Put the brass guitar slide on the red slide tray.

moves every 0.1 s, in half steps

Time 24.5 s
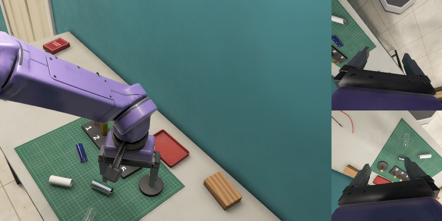C544 R494652347500600500400500509094e436548310 L388653387500600500400500509094e309583364

hold
R496502507e494502510
R491504522500500500493e487508526
R484508548500496500500e473516551
R475512577500488500493e471524565
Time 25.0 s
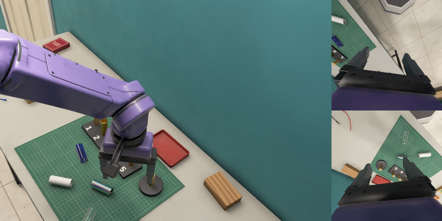C544 R493652350500600500400500509087e435549313 L389653387500600500400500509094e309583364

R465516603500478500500e478528566
R457520620500468500493
R455522626500460500500
R456520624501456501493
R457520620501452501500
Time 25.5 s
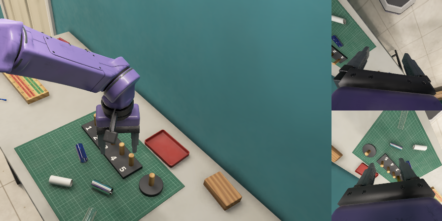C544 R485656375500600499401500485066e433555326 L388653387500600500400500509094e309583364

R459518616503450500496
R460520614503450500500e510536552
R459520616503450500500
R457524620500452500500
R455528626500454500500
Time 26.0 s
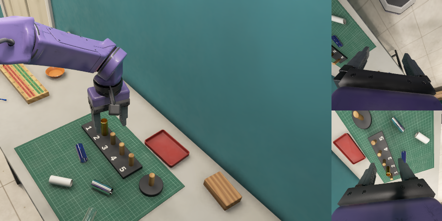C544 R476660398500600499412500453062e435563336 L388653387500600500400500509094e309583364

R458538623500462500500
R460546617503470500497
R469550592503482500497
R480548562
R489536533
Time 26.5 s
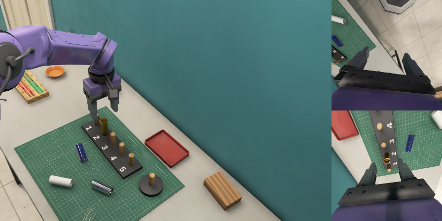C544 R470669417500600499421499439059e438576349 L388653388500600500400500509094e309583364

R495522514
hold
R501502501
hold
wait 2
R500502500
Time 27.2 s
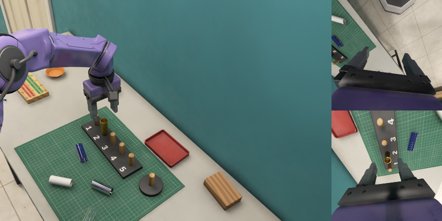C544 R470671418500600500421500439059e438579350 L388653387500600500400500509094e309583364

R499510499
R497522497
R498542496500498500500
R498556496e497526516
R498562496
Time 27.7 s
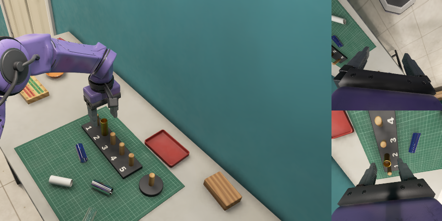C544 R469678418500600500421500438059e438581351 L388653387500600500400500509094e309583364

R500556497
R499546499
R500534500
R500522500
hold
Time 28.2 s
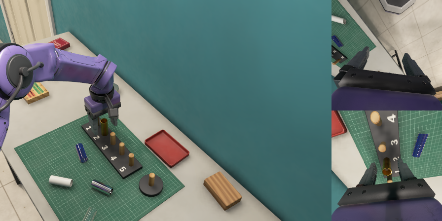C544 R469686417500600500421500438059e439585354 L388653387500600500400500509094e309583364

hold
R500500500500500500460
R500498500500500500460
R500498500500500500460
hold
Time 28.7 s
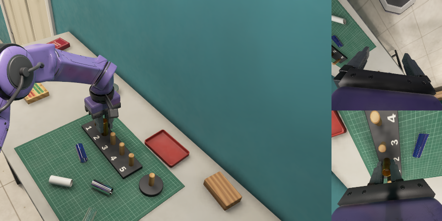C544 R469686418500600500421500438022e439586354 L389653387500600500400500509094e309583364

hold
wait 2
R499484499
R500466500
R500444500
R501426499
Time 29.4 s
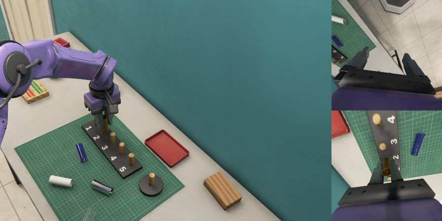C544 R469681418500600500421500438022e438583353 L389653388500600500400500509094e309583364

R504408498
R512400495
R538416491
R570442485e532484483
R602476478e552504493
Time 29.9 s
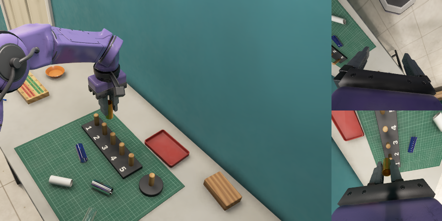C544 R476665416500600500421500438022e440576348 L388653387500600500400500509094e309583364

R627500474e566520498
R640516472500502500500e579532498
R646522469e585540498
R646528469e586550496
R641536468e585560498
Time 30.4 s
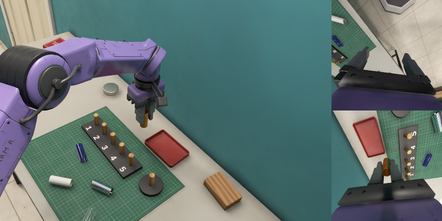C544 R503668411499600500421499439022e455582347 L389653387500600500400500509094e309583364

R623552473e575570500
R599566479
R566568486
R536560492
R514538499
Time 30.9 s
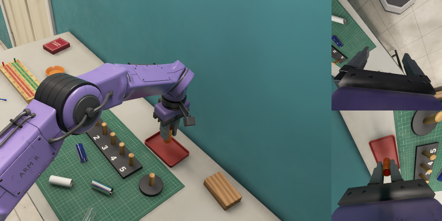C544 R520680407500600500421500439022e467595348 L389653387500600500400500509094e309583364

hold
R500506500
hold
hold
R500510500
R500522500
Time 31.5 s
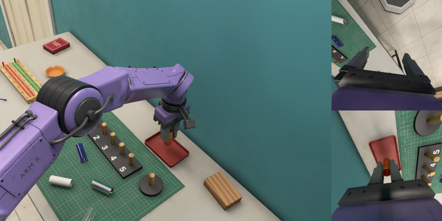C544 R520682407500600500421500439022e468597348 L389653387500600500400500509094e309583364

R500532500
R500536500
R500532500
R497526500
R497516500
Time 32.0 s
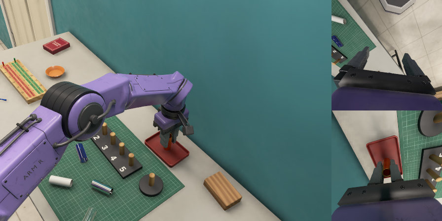C544 R520688407500600500421500439022e469601349 L389653387500600500400500509094e309583364

hold
R500502500501500501500
hold
hold
hold
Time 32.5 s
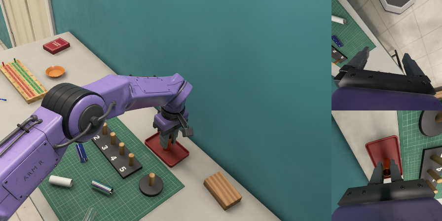C544 R520689407499600501421500439022e469602349 L388653387500600500400500509094e309583364

R500502500500500500528
hold
hold
hold
R499492499
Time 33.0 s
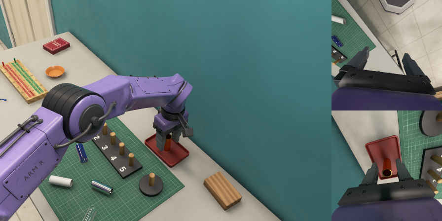C544 R520689407499600500421500439050e469602349 L389653387500600500400500509094e309583364

R499482499
R500462500500500500540
R500436500500500500540
R499418499500500500540
R496408496500500500511
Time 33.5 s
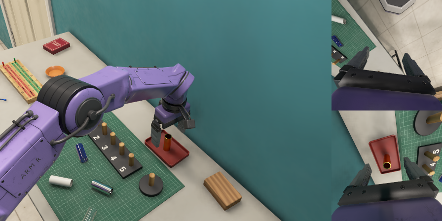C544 R520679407500600501421500439094e468596347 L389653387500600500400500509094e309583364

R489410488
R483416477e475430480
R474424466
R466432457
R466444454
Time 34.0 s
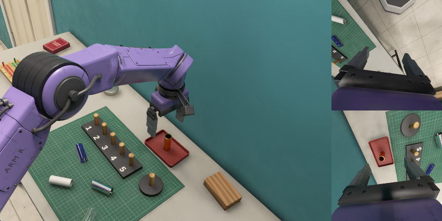C544 R515664402500600501421500439094e464582343 L389653387500600500400500509094e309583364

R469458459
R478474470
R488486484
hold
hold
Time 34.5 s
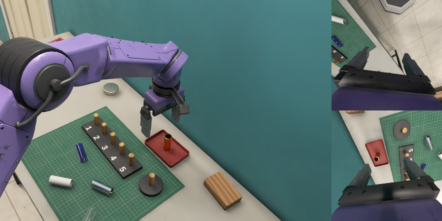C544 R512659397500600501421500439094e460574339 L389653387500600500400500509094e309583364

hold
hold
hold
hold
hold
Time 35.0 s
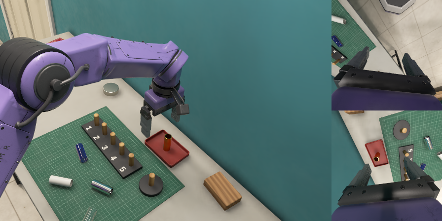C544 R512659397499600500421500439094e460574339 L389653387500600500400500509094e309583364

hold
hold
hold
hold
hold
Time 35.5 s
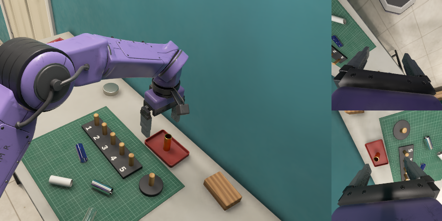C544 R512659397499600500421500439094e460574339 L389653387500600500400500509094e309583364

done
